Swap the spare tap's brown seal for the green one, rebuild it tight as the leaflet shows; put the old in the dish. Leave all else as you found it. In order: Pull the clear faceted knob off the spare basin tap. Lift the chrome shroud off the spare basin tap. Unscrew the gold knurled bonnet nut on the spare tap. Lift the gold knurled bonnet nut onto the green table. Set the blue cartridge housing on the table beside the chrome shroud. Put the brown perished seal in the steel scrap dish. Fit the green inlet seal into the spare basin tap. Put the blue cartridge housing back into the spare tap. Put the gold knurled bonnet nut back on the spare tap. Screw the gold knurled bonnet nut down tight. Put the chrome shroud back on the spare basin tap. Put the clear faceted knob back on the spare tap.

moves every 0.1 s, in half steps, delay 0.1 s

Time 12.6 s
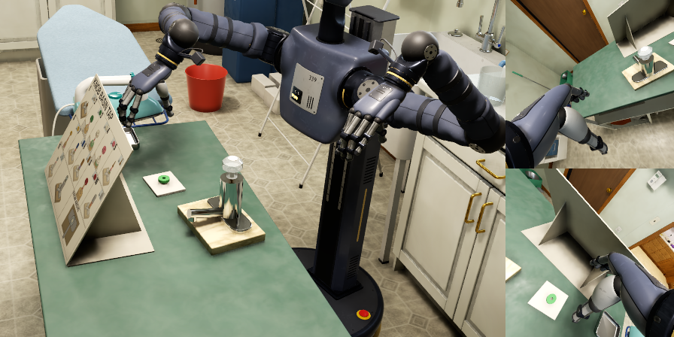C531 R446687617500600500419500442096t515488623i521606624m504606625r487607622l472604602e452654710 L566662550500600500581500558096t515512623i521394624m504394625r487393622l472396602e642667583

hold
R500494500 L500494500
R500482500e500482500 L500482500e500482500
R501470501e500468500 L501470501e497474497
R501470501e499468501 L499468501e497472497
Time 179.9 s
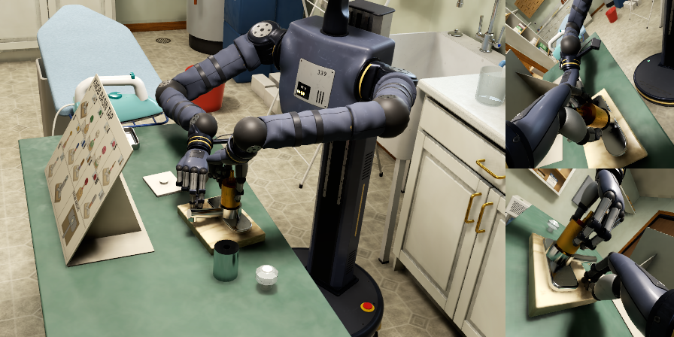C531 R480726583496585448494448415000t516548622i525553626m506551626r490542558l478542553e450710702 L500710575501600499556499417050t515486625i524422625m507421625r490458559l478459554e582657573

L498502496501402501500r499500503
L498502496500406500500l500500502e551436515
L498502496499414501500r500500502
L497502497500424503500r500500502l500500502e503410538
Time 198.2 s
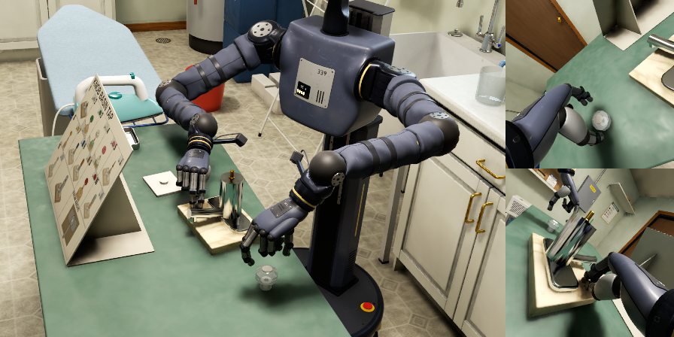C531 R480726583496585448494448415000t516548622i525553626m506551626r490542558l478542553e450710702 L521716520500600500593500537067t515494625i524412626m506413625r490459566l478461560e610666570

hold
hold
hold
hold
L498504496
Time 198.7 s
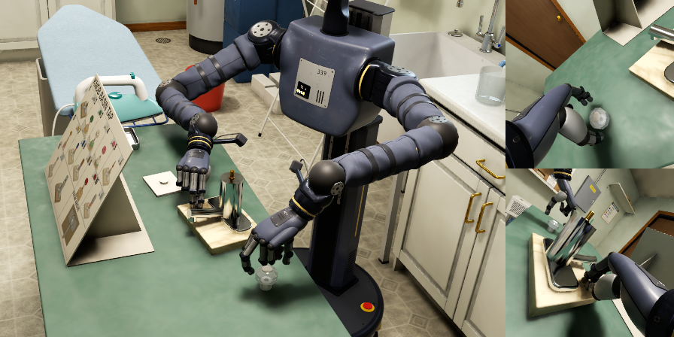C531 R480726583496585448494448415000t516548622i525553626m506551626r490542558l478542553e450710702 L521719520500600500593500537067t515494625i524412626m506413625r490459566l478461560e610667570

L498510496t500497500i500504500m500505500
L498520496
L497526497i500504500m500505500
L497528497t500497500i500504500m500505500
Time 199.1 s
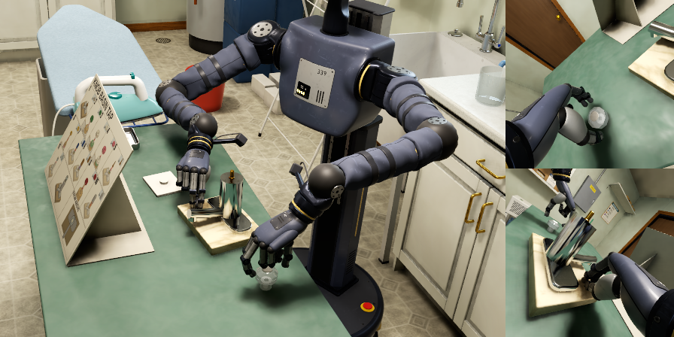C531 R480726583496585448494448415000t516548622i525553626m506551626r490542558l478542553e450710702 L521722519500600500593500537060t515492625i524416626m506418625r490459566l478461560e610668570

L497526497t500497500i500504500m500505500
L497520497i500505500m500505500
L497512497t500497500i500505500m500505500
Lt500497500i500505500m500505500
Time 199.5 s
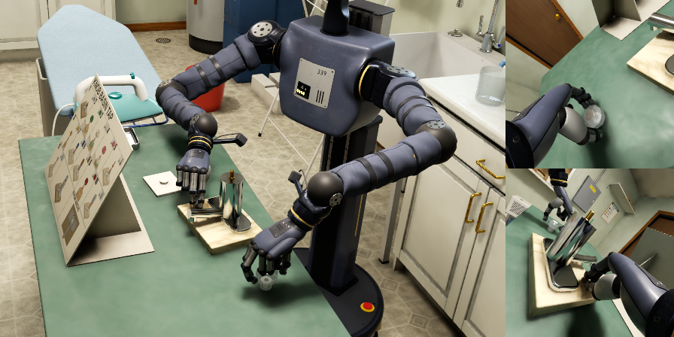C531 R480726583496585448494448415000t516548622i525553626m506551626r490542558l478542553e450710702 L521725519500600500593500537051t515489625i524422626m506423625r490459566l478461560e610670570

Lt500496500i500506500m500505500
Lt500496500i500506500m500505500
Lt500496500i500506500m500505500
Lt500499500i500501500m500501500
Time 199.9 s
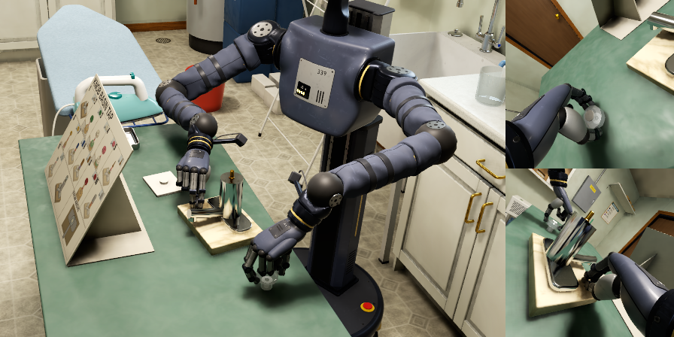C531 R480726583496585448494448415000t516548622i525553626m506551626r490542558l478542553e450710702 L521725519500600500593500537043t515487625i524428626m506429626r490459566l478461560e610670570

Lt500493499i499503499m500502499r500500499l501500499
L498502496t501487498i499505499m500504498r500500497l501499498
L498488496t501483497i499507498m500507497l501499497
L498468496t501485498m500507498r500500497e501482501
L494448503t501484498i499509498m500509498r500500497l501500498e503472503
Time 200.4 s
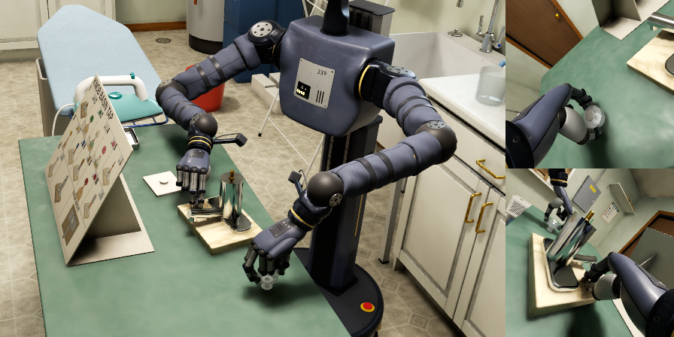C531 R480726583496585448494448415000t516548622i525553626m506551626r490542558l478542553e450710702 L521723519500600500593500537041t515484624i524428625m506428625r490459564l479460557e610668570

L491434513r500500497l500500498e503468503
L485434527500508500500m500508498r500500497l500500498e503472503
L479448543501524499500e502482504
L471454563501538499500r500499497l500499498e492486500
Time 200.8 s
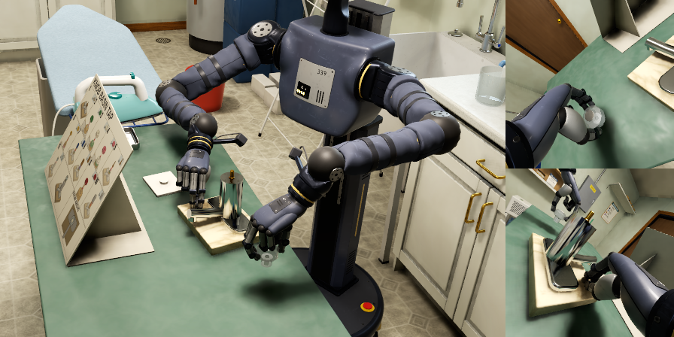C531 R480726583496585448494448415000t516548622i525553626m506551626r490542558l478542553e450710702 L519709524500600500595500533041t515485625i524428625m506429625r490460560l479460555e610662570

L462450582501544501500e489482500
L458444595501546501500
L457442599501546499500r500499498l500499498
L457442596501546499500
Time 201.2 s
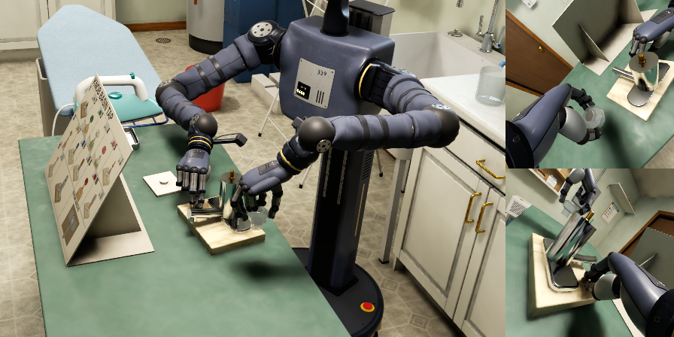C531 R480726583496585448494448415000t516548622i525553626m506551626r490542558l478542553e450710702 L513699541500600500600500504041t515485625i524428625m506429625r490459558l478459553e609659571

L457442596501546499500e463476504
L459446591503542500500r500499499e459472506
L463454578501538501500
L472472559500532500500
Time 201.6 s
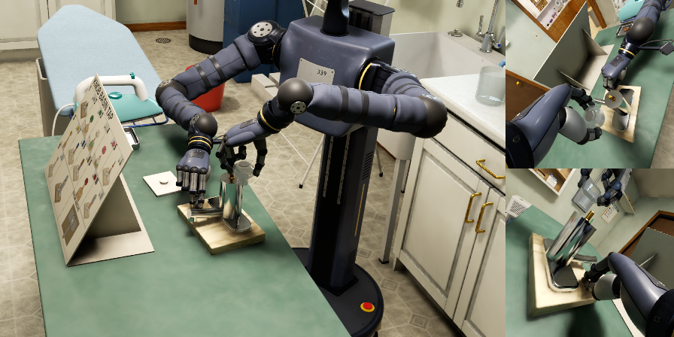C531 R480726583496585448494448415000t516548622i525553626m506551626r490542558l478542553e450710702 L503684565500600500594500467041t515485625i524428625m506429625r490458556l478459551e598653572

L480490539501522499500
L487512523503512500500
L491532513
L496532504
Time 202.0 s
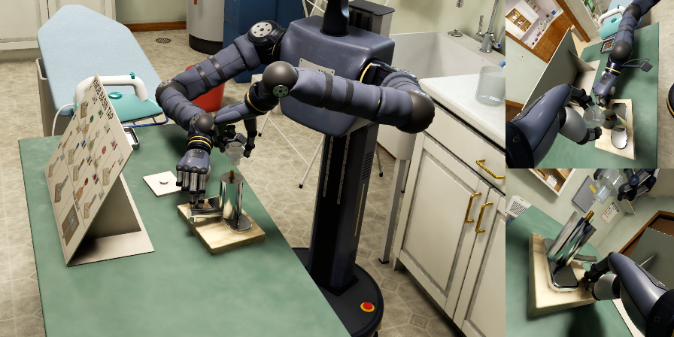C531 R480726583496585448494448415000t516548622i525553626m506551626r490542558l478542553e450710702 L500683574500600500588500453041t515485625i524428625m506429625r490457556l478459551e595654572

L497518497
hold
hold
hold
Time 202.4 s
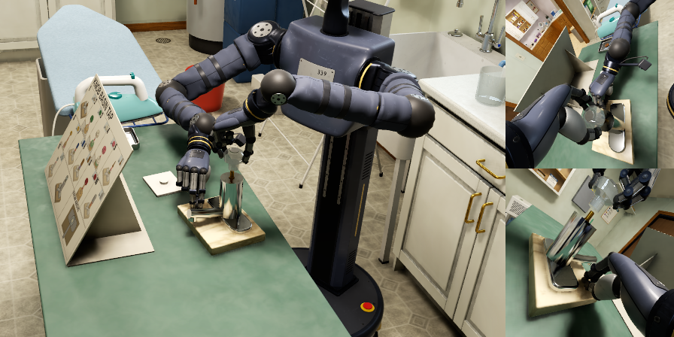C531 R480726583496585448494448415000t516548622i525553626m506551626r490542558l478542553e450710702 L499686575500600500588500453041t515485625i524428625m506429625r490457556l478459551e595655571

L494504497499500499500
L491504497497500497500
L493504499
L497506497500500497500
L498508496
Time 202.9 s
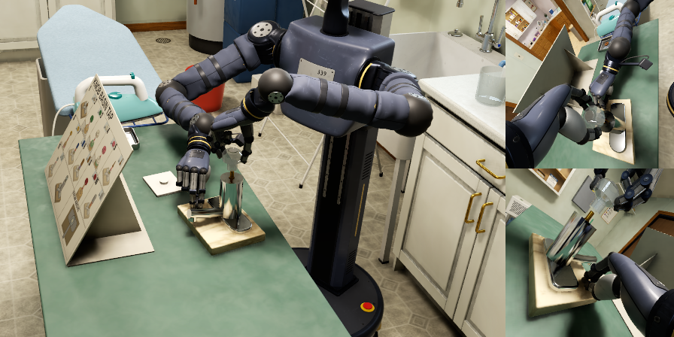C531 R480726583496585448494448415000t516548622i525553626m506551626r490542558l478542553e450710702 L499686575501600499588499453041t515485625i524428625m506429625r490457556l478459551e594655572

L498508496
L498508496
L498508496
hold
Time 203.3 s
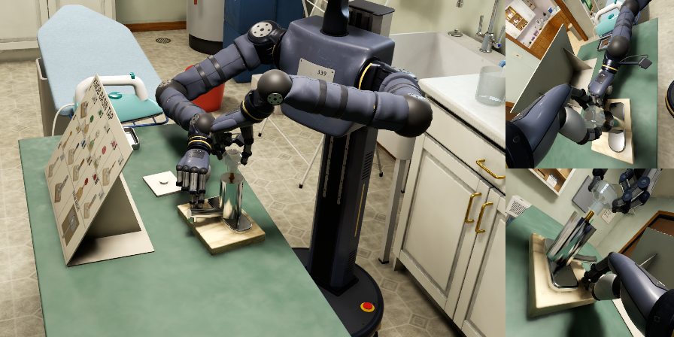C531 R480726583496585448494448415000t516548622i525553626m506551626r490542558l478542553e450710702 L499688575502600499588498453041t515485625i524428625m506429625r490457556l478459551e594655571

Lt500484498
hold
hold
L498512496t501471493i499514497m500513495r500500501
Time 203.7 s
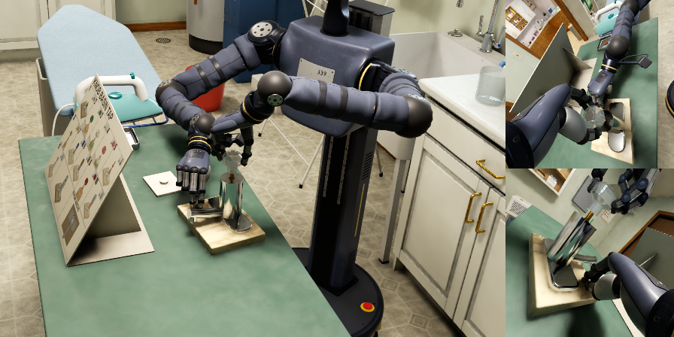C531 R480726583496585448494448415000t516548622i525553626m506551626r490542558l478542553e450710702 L499688575502600499588498453041t515485625i524428625m506429625r490457556l478459551e594655571

L498522496t504456484i498522494m499521491l501500501
L498524496t505450479i497525492m499524489l501500500
L498522496t506449479i496526492m499526489r499500499e508502500
L498524496t506450479i496527491l500500499
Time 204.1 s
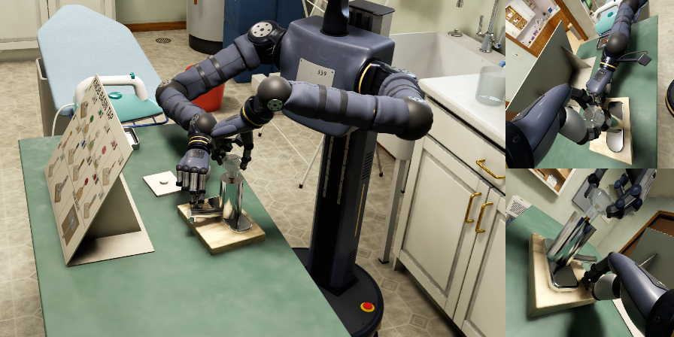C531 R480726583496585448494448415000t516548622i525553626m506551626r490542558l478542553e450710702 L499691575502600499588498453039t514483624i524429625m505429625r490457557l479459552e595656571

L498530496
L498538496
L498546496
L497550494
